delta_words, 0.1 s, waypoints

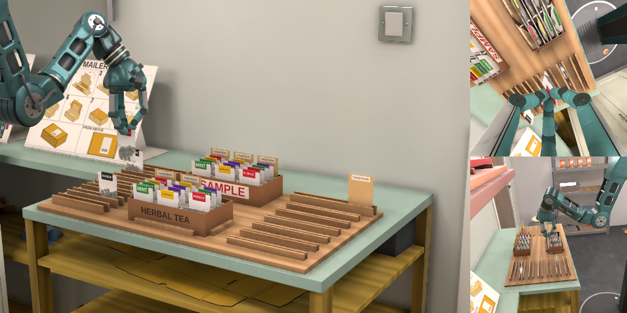R -256 420 1776, 0 100 0, -100 0 5, 0, tips 0 -7 152, 9 5 152, -7 4 152. Base. Camera 614, 0 27 96, 100 1 0

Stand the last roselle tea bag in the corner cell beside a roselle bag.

R right 30 near 40 tipright 1 open 1t500508496i489494494m510494494 B500500500
